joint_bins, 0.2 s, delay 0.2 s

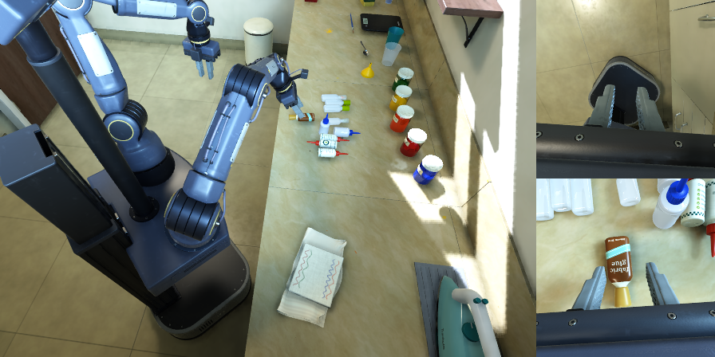R joints -35 67 -6 59 -48 62 92, 635 22 899, 41 -33 -85, -61 -79 1, 48. L joints -30 5 -26 106 -19 72 40, 379 253 1039, 0 -1 -100, 50 -87 1, 26. Torso joints 486. Camera -21 -589 1706, 36 44 -82, 79 -62 2

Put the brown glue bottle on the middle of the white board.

128 129 128 127 128 128 128 131 128 128 128 128 128 128 128 60 128
